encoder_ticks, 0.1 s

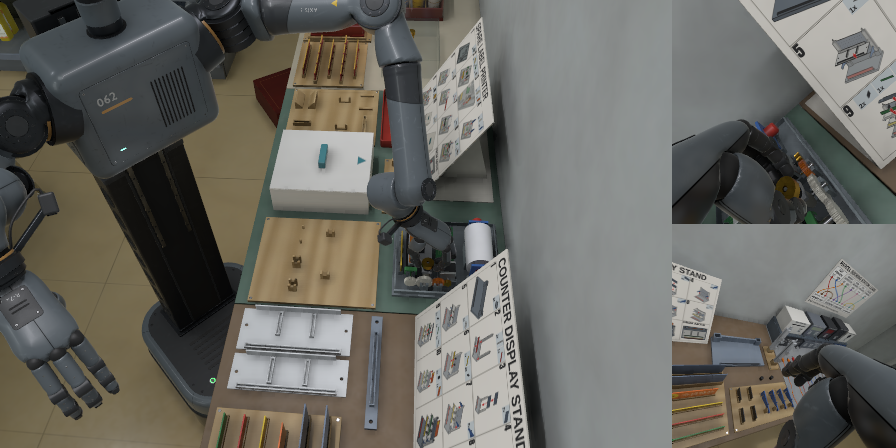R joints 34 71 0 122 69 -97 40, 538 -319 476, 0 0 -100, 100 0 0, 96, tips 17 -13 122, 29 106 123, 6 107 125, -18 107 121. L joints 89 64 -125 91 -123 44 -71, 552 331 78, -6 -4 -100, -77 -64 7, 25, tips 21 -27 124, 25 -68 124, 6 -69 124, -14 -43 57. Torso joints 735. Base. Camera 1017 -273 1125, -50 39 -77, 65 76 -5
2430,2861,2046,3440,2830,939,2498,96,17,-13,122,29,106,123,6,107,125,-18,107,121,3058,2773,625,3083,652,2551,1240,25,21,-27,124,25,-68,124,6,-69,124,-14,-43,57,735,0,0,2048

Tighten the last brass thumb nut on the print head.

2430,2861,2045,3440,2830,939,2497,96,17,-13,122,29,106,124,6,107,125,-18,107,121,3057,2773,626,3081,654,2552,1242,36,16,-20,124,26,-73,124,6,-72,124,-14,-42,62,735,0,0,2048
